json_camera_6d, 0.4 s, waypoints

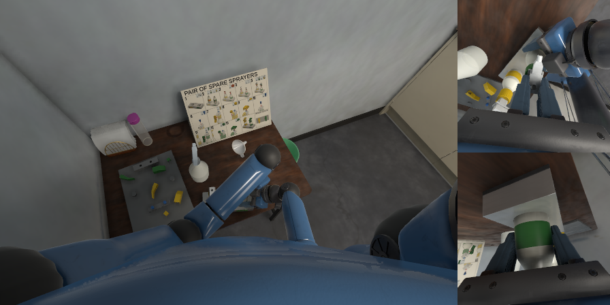R 53 191 943, -76 20 62, -15 87 -47, 56. L 68 125 824, -20 51 84, 57 75 -32, 17. Base. Camera 990, 0 -47 -88
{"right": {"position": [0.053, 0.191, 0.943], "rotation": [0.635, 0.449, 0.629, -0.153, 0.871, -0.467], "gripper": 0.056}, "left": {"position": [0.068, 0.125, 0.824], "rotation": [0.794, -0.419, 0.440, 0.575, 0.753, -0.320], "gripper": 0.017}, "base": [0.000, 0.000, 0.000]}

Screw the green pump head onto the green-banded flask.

{"right": {"position": [0.053, 0.191, 0.944], "rotation": [0.634, 0.451, 0.628, -0.155, 0.870, -0.468], "gripper": 0.046}, "left": {"position": [0.058, 0.130, 0.828], "rotation": [0.788, -0.524, 0.325, 0.615, 0.696, -0.371], "gripper": 0.000}, "base": [0.000, 0.000, 0.000]}
